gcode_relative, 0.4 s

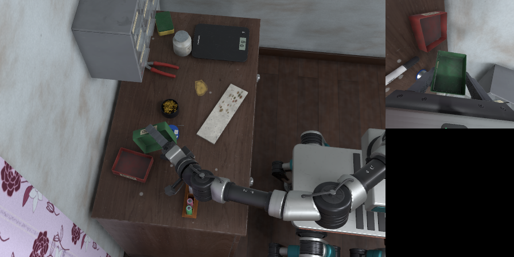R 791 30 124, 64 -67 -38, 39 -14 91, 90. Camera 577 609 1425, 7 -43 -90, -99 -12 -2

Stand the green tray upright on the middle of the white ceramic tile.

G91 G1 X-41.1 Y-33.6 Z-10.0 A20.4 B-4.6 C-13.1 S83.9
